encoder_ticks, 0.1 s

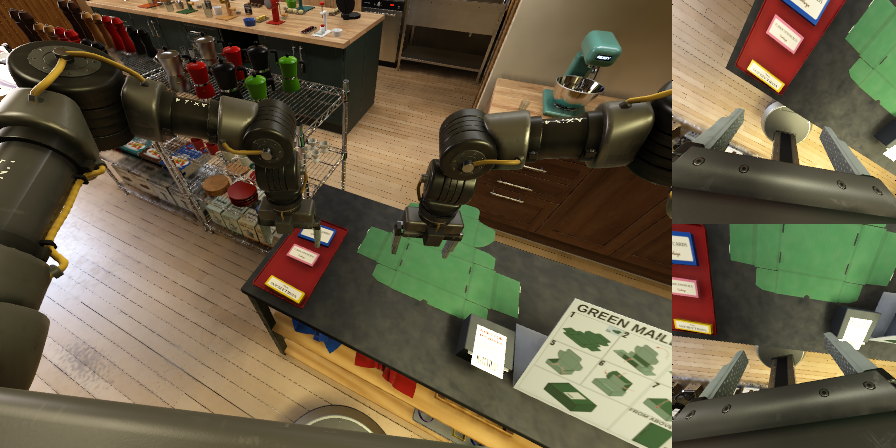R joints 99 20 -111 105 -71 4 -7, 500 -152 322, 0 0 -100, 0 -100 0, 106. L joints 99 20 -111 104 -71 5 -6, 501 147 321, 0 0 -100, 0 -100 0, 106. Torso joints 947. Base. Camera 128 8 838, 64 6 -77, 10 -100 0
3179,2280,787,3238,1243,2096,1970,106,3179,2271,787,3231,1242,2100,1974,106,947,0,0,2048

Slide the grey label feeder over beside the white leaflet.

3180,2279,787,3239,1242,2096,1972,106,3179,2273,787,3233,1242,2099,1975,106,947,0,0,1978
